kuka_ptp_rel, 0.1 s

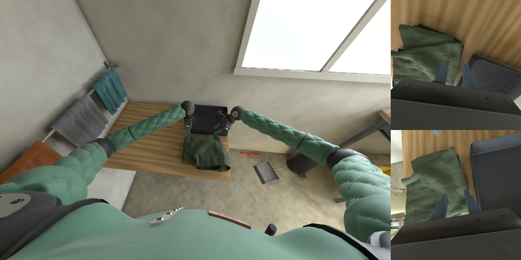R joints 47 41 -71 97 83 -59 -49, 726 -80 945, -4 56 -83, 100 5 -1, 39. L joints 40 32 -59 100 50 -95 150, 718 111 939, 0 0 -100, 99 11 0, 32. Torso joints 933. Base. Head 6 52. Camera 142 7 1685, 61 6 -79, 10 -100 0

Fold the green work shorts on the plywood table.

R: PTP_REL {A1 -0.18, A2 0.50, A3 -0.34, A4 1.63, A5 -2.45, A6 0.02, A7 4.44}
R: GRIP(46.9)
